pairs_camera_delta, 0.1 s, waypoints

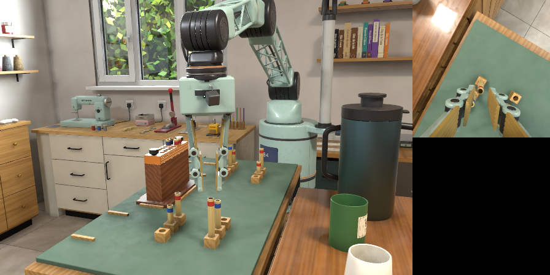R 8 101 848, 3 98 22, -100 3 -1, 30. Base. Camera 453, -3 -98 -20

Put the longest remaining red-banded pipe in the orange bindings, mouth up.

position x=+1 y=+7 z=-5 rotation rx=-1.1 ry=-0.6 rz=-0.1 | base forward=+0 left=+0 turn_left=+0.0
